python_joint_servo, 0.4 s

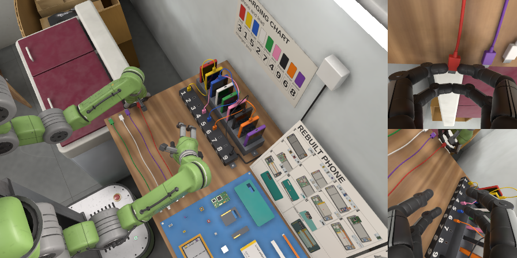R joints 3 -15 63 71 94 -123 12, 523 -31 180, 20 75 -62, 62 40 68, 53, tips 18 -39 147, 18 31 147, -18 28 147, -18 -28 147. L joints 2 -24 68 60 31 -130 42, 460 277 20, 0 27 -96, -100 -1 0, 12, tips 18 14 130, 18 -14 130, -18 -6 130, -18 6 130. Torso joints 734. Base. Camera 366 -433 1172, 19 37 -91, 87 -49 -2
right.servo_j([0.059, -0.261, 1.102, 1.231, 1.636, -2.154, 0.210])
right.gripper.move(0.053)
right.move_thumb(0.018, -0.039, 0.147)
right.move_index(0.018, 0.031, 0.147)
right.move_middle(-0.018, 0.028, 0.147)
right.move_ring(-0.018, -0.028, 0.147)
left.servo_j([0.028, -0.418, 1.187, 1.055, 0.536, -2.273, 0.735])
left.gripper.move(0.012)
left.move_thumb(0.018, 0.014, 0.130)
left.move_index(0.018, -0.014, 0.130)
left.move_middle(-0.018, -0.006, 0.130)
left.move_ring(-0.018, 0.006, 0.130)
torso.move(0.734)
base.move(0.000, 0.000, 0.000)

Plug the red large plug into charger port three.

right.servo_j([-0.131, -0.340, 1.018, 1.524, 1.220, -1.949, -0.057])
right.gripper.move(0.031)
right.move_thumb(0.018, -0.028, 0.146)
right.move_index(0.018, 0.020, 0.146)
right.move_middle(-0.018, 0.019, 0.146)
right.move_ring(-0.018, -0.019, 0.146)
left.servo_j([0.066, -0.277, 1.295, 0.842, 0.862, -2.366, 0.822])
left.gripper.move(0.000)
left.move_thumb(0.019, 0.011, 0.129)
left.move_index(0.018, -0.007, 0.127)
left.move_middle(-0.018, 0.000, 0.127)
left.move_ring(-0.018, 0.000, 0.127)
